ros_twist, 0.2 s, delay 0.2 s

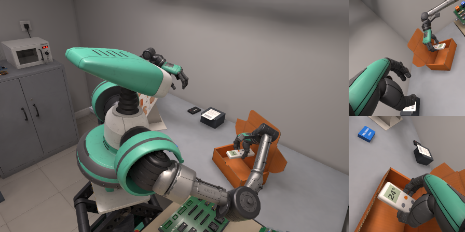R 544 -80 134, 0 1 -100, 18 98 1, 40, tips 15 18 124, 24 73 125, 7 73 125, -10 42 56, -22 42 51. L 385 281 340, 33 -15 -93, -63 70 -34, 40, tips 15 -19 124, 24 -74 125, 6 -74 125, -10 -40 66, -22 -39 59. Base. Camera -129 -663 843, 39 75 -54, 90 -44 5

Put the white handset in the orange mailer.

right_twist: {linear: {x: 0.018, y: 0.032, z: -0.197}, angular: {x: -0.02, y: -0.01, z: 0.04}}
right_gripper: {position: 0.025}
right_thumb: {thumb_x: 0.000, thumb_y: 0.000, thumb_z: 0.000}
right_index: {index_x: 0.000, index_y: 0.000, index_z: 0.000}
right_middle: {middle_x: 0.000, middle_y: 0.000, middle_z: 0.000}
right_ring: {ring_x: 0.000, ring_y: 0.000, ring_z: 0.000}
right_little: {little_x: 0.000, little_y: 0.000, little_z: 0.000}
left_twist: {linear: {x: 0.000, y: 0.000, z: 0.000}, angular: {x: 0.00, y: 0.00, z: 0.00}}
left_gripper: {position: 0.040}
left_thumb: {thumb_x: 0.000, thumb_y: 0.000, thumb_z: 0.000}
left_index: {index_x: 0.000, index_y: 0.000, index_z: 0.000}
left_middle: {middle_x: 0.000, middle_y: 0.000, middle_z: 0.000}
left_ring: {ring_x: 0.000, ring_y: 0.000, ring_z: 0.000}
left_little: {little_x: 0.000, little_y: 0.000, little_z: 0.000}
cmd_vel: {linear: {x: 0.000, y: 0.000}, angular: {z: 0.00}}
